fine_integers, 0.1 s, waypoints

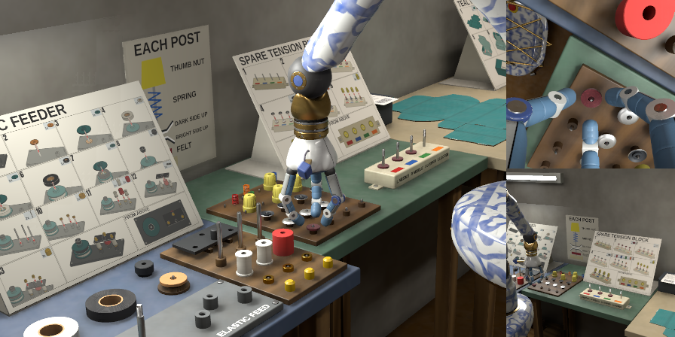R 473 67 45, -1 0 -100, 97 -26 -1, 35, tips 0 -26 147, 22 13 147, -22 12 147. Base. Camera -34 1266 582, 44 -84 -32, -89 -45 -4
47256,6650,4456,-24838,-19129,120,3512,0,-2571,14689,2213,1285,14715,-2223,1224,14702,0,0,0

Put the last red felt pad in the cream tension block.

47277,6682,2708,-24808,-19206,58,3516,0,-2593,14682,2218,1298,14711,-2230,1234,14697,-16,-17,0
